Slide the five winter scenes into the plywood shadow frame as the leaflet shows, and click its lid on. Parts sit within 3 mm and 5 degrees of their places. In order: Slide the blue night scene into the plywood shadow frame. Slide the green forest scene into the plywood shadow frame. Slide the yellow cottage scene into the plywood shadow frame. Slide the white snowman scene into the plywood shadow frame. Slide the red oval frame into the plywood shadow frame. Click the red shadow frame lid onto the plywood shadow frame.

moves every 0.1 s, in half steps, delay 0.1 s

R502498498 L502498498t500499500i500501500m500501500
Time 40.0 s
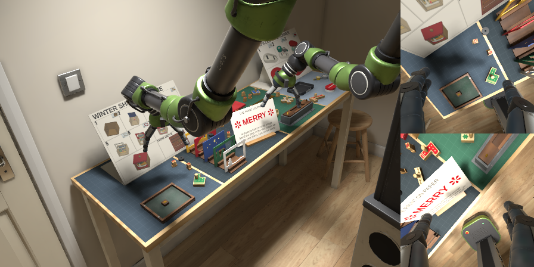C531 R570650553494599511600506496126t500425646i512574647m488574647e615593462 L453650491495600508599504513126t500575645i512426647m488426647e494584417

R504496492 L500498488500496500500t500491500i500509500m500509500
R507494484 L495498474502488500500t500488500i500512500m500512500
R513492469 L486498449502478502500t500489500i500511500m500511500
R518488457 L479496427504468504500t500489500i500511500m500511500
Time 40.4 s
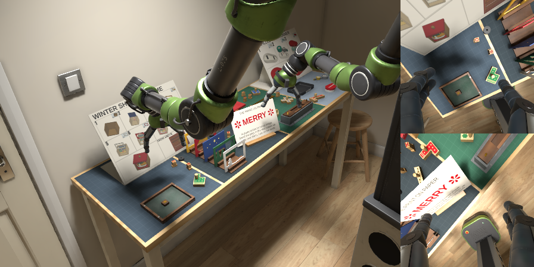C531 R571650551494599511600506496126t500425646i512574647m488574647e615593461 L452650489494599509598504517112t500565646i512436647m488436647e494585416

R524484445 L474496409506460504500t500489500i500511500m500511500
R527480433 L472496401506456504500t500489500i500511500m500511500
R531480427 L470496397506454504500t500489500i500511500m500511500
R531480427 L470498397504454504500t500489500i500511500m500511500
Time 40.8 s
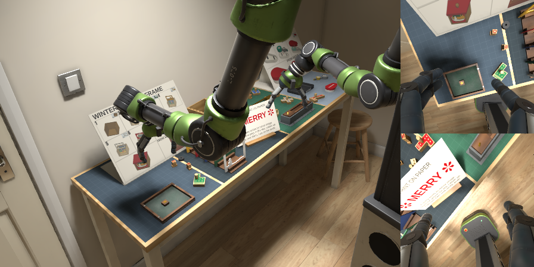C531 R575647542494599512600506496126t500425646i512574647m488574647e618596452 L448649473490599510591505540086t500552646i512449647m488449647e500591403

R529482433 L468498397504454504500t500489500i500511500m500511500
R526484443 L470498399504454504500t500489500i500511500m500511500
R520488455 L470496397506454504500t500489500i500512500m500512500
R515492467 L470496397506454504500t500488500i500512500m500512500
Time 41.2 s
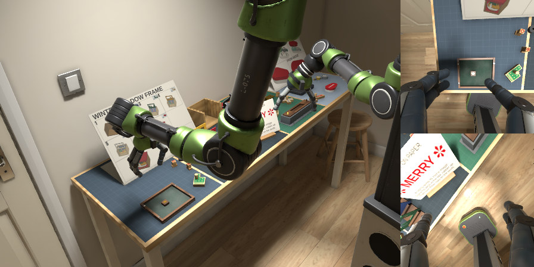C531 R580644531494599512600506496126t500425646i512574647m488574647e621598441 L442649456486599509577505564060t500539646i512462647m488462647e507596391

R509494480 L470496397504454504500t500488500i500512500m500512500
R506496490 L470498397504454504500t500488500i500512500m500512500
L470498397504454504500t500492498i500506499m500506499
R502500498 L470496399504454506500t500496500i500504500m500504500
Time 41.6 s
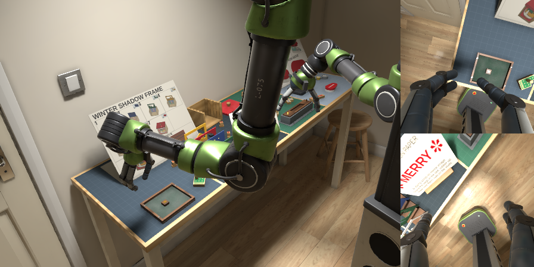C531 R581643527494599511600506496126t500425646i512574647m488574647e622598437 L436649438481598508556504583032t500525646i512476647m488476647e515598383

L470496399504454506500t500493498i500505499m500505499
L472496397504452504500t500487496i500511497m500511497
L470496397504452504500t500497499i500503499m500503499
L470496397504454504500t500505502i500498501m500498501
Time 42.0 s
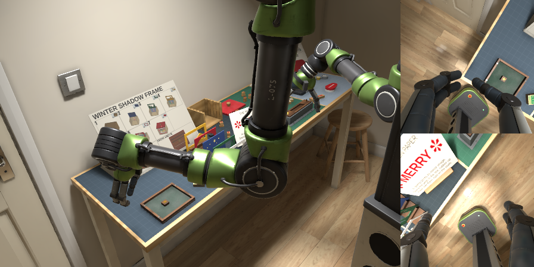C531 R581643527494599511600506496126t500425646i512574647m488574647e622598437 L431648420477597506531502595014t500514643i512484645m488484645e521598379

L470498399504454504500
L470498399504454504500
L470496397504452506500
L470496397504454506500
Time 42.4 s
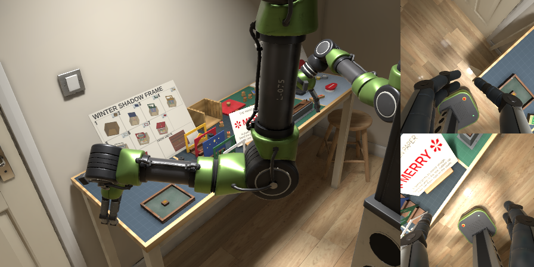C531 R581643527494599511600506496126t500425646i512574647m488574647e622598437 L425648402474597502503499600024t500521646i512480647m488480647e525599378

L470496397504454504500
L470496397504454504500
L470496397504452504500
L470498399504452504500
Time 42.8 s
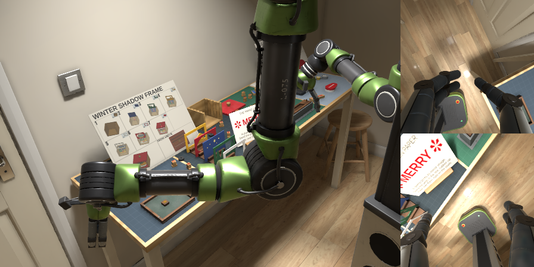C531 R581643527494599511600506496126t500425646i512574647m488574647e622598437 L420647384472596498475495597025t500522646i512480647m488480647e525599378

L468498399504454504500
L468496399504454504500
L468494397504454506500
L470496397504452504500
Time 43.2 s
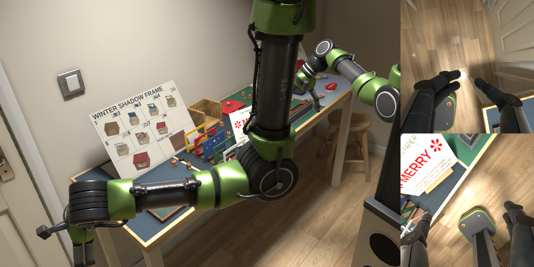C531 R581643527494599511600506496126t500425646i512574647m488574647e622598437 L414647367472596493449491586025t500522646i512480647m488480647e523599377

L472496401504454504500
L472496405504456504500
L477496421502464504500
L482496439502472504500
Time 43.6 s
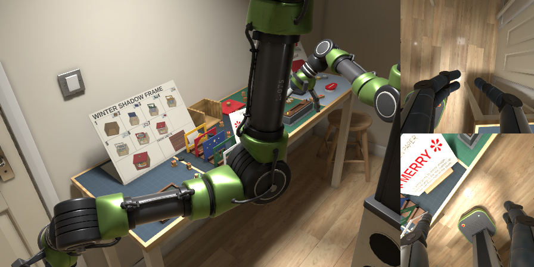C531 R581643527494599511600506496126t500425646i512574647m488574647e622598437 L409646350472595489428488569025t500522646i512480647m488480647e518598375

L491498464500484502500
L497498482
hold
L502498498500498500500
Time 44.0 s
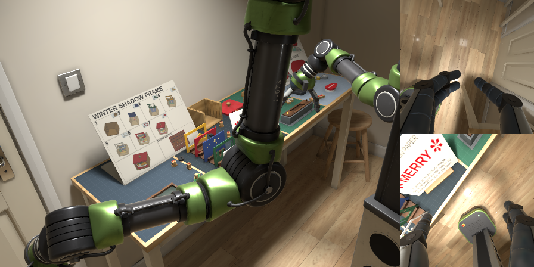C531 R581643527494599511600506496126t500425646i512574647m488574647e622598437 L407646344473595486422487561025t500522646i512480647m488480647e515598373

L502498498
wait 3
R504498498 L504498498
hold
hold
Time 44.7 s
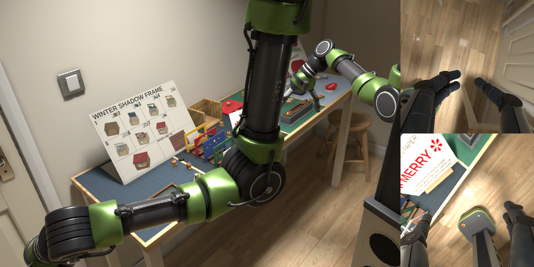C531 R581643527494599511600506496126t500425646i512574647m488574647e622598437 L407646343473595486422487561025t500522646i512480647m488480647e515598373

hold
hold
L502498498 B502497500
B505492499
B509487498
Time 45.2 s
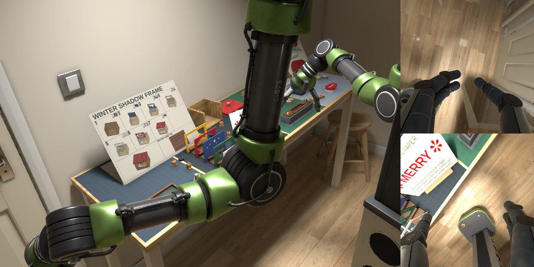C531 R582643528494599511600506496126t500425646i512574647m488574647e622598437 L407647344473595486422487561025t500522646i512480647m488480647e516598374

B513482498
B517477497
B520472496
B523468496
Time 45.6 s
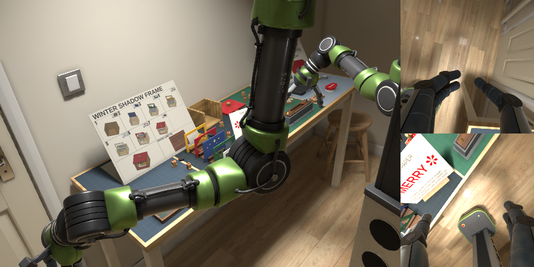C531 R588643537494599511600506495126t500425646i512574647m488574647e627598445 L412646355473595487422486562025t500522646i512480647m488480647e520598383

R502500500 B526463496
B528459495
B531456494
B533453494
